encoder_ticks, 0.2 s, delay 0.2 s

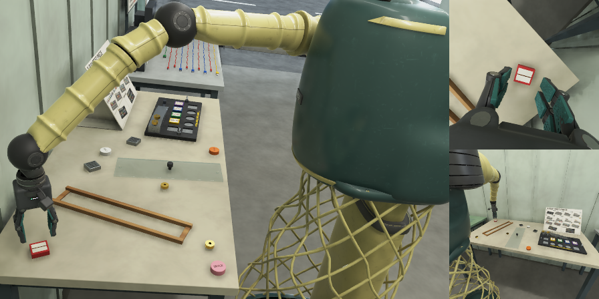R joints 97 -19 26 50 -31 -52 105, 864 211 77, 0 0 -100, 89 45 0, 58. Torso joints 847. Base. Camera 513 1062 835, -10 -87 -48, -99 5 13
3153,1836,2345,2618,1700,1461,3244,58,847,0,0,2048

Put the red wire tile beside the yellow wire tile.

3127,1831,2334,2597,1700,1467,3241,58,846,0,0,2048
